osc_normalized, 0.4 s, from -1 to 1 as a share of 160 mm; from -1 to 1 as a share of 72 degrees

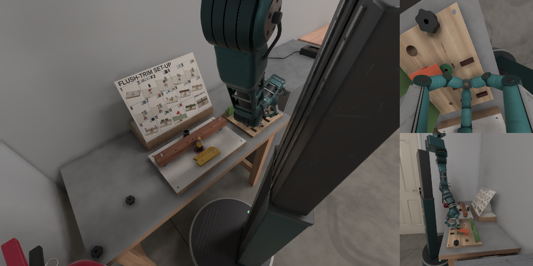R -16 -467 50, 0 0 -100, -10 99 0, 17, tips 0 -17 136, 16 9 136, -14 8 136. Base. Camera 17 343 709, 27 -63 -72, -94 -35 -5

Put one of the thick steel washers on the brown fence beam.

[0.385, 0.241, 0.133, -0.001, 0.002, 0.406, 0.97, 0.000, 0.007, 0.000, -0.007, -0.007, 0.000, 0.008, -0.011, -0.001, 0.000, 0.000, 0.000]
